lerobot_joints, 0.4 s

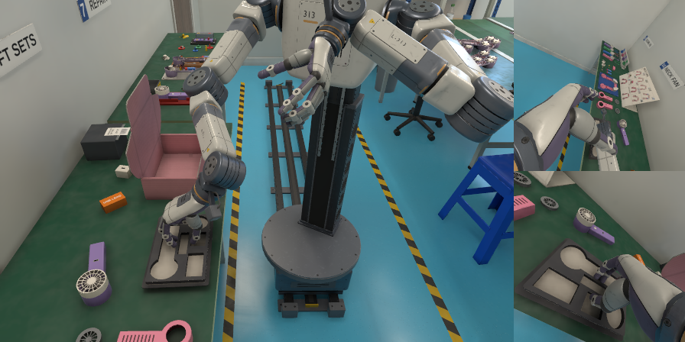R joints 62 5 -73 53 23 -93 105, 676 -106 36, 1 -1 -100, 53 -85 1, 29, tips 15 26 124, 24 70 125, 6 70 125, -10 40 61, -21 39 55. L joints 75 35 -59 130 34 -100 150, 545 58 401, 58 -67 -47, -65 -73 23, 96, tips 15 12 123, 21 -106 124, 4 -106 125, -13 -107 122, -28 -104 102. Torso joints 733. Camera 1087 327 671, -70 -39 -60, -49 87 0
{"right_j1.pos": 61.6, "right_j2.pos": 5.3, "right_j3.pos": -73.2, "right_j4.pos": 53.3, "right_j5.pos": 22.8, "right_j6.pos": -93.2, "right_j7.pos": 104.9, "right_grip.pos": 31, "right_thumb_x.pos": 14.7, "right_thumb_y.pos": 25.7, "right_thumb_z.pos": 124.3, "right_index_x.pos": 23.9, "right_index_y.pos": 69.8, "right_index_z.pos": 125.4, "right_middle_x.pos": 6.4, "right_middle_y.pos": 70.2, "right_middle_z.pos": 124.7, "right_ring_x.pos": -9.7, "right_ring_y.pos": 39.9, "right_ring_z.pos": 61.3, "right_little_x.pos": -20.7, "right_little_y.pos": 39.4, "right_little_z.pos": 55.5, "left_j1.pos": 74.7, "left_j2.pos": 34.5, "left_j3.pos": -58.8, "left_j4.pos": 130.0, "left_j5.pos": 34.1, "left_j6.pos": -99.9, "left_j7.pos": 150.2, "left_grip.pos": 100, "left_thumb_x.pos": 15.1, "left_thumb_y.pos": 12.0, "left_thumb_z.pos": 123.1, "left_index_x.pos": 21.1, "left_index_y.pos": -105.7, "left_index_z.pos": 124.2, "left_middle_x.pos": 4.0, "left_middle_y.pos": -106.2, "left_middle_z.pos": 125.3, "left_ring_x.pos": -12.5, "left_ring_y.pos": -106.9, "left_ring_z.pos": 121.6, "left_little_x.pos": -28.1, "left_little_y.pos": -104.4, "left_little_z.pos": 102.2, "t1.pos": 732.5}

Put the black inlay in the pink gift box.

{"right_j1.pos": 65.7, "right_j2.pos": 17.1, "right_j3.pos": -68.6, "right_j4.pos": 71.8, "right_j5.pos": 32.7, "right_j6.pos": -105.9, "right_j7.pos": 99.5, "right_grip.pos": 15, "right_thumb_x.pos": 16.6, "right_thumb_y.pos": 40.5, "right_thumb_z.pos": 120.7, "right_index_x.pos": 23.0, "right_index_y.pos": 62.4, "right_index_z.pos": 123.7, "right_middle_x.pos": 6.2, "right_middle_y.pos": 65.1, "right_middle_z.pos": 123.2, "right_ring_x.pos": -9.7, "right_ring_y.pos": 40.8, "right_ring_z.pos": 57.7, "right_little_x.pos": -21.1, "right_little_y.pos": 40.5, "right_little_z.pos": 52.9, "left_j1.pos": 74.8, "left_j2.pos": 34.6, "left_j3.pos": -58.6, "left_j4.pos": 130.1, "left_j5.pos": 34.3, "left_j6.pos": -100.0, "left_j7.pos": 150.2, "left_grip.pos": 100, "left_thumb_x.pos": 15.1, "left_thumb_y.pos": 12.0, "left_thumb_z.pos": 123.1, "left_index_x.pos": 21.1, "left_index_y.pos": -105.7, "left_index_z.pos": 124.2, "left_middle_x.pos": 4.0, "left_middle_y.pos": -106.2, "left_middle_z.pos": 125.3, "left_ring_x.pos": -12.5, "left_ring_y.pos": -106.9, "left_ring_z.pos": 121.6, "left_little_x.pos": -28.1, "left_little_y.pos": -104.4, "left_little_z.pos": 102.2, "t1.pos": 731.6}
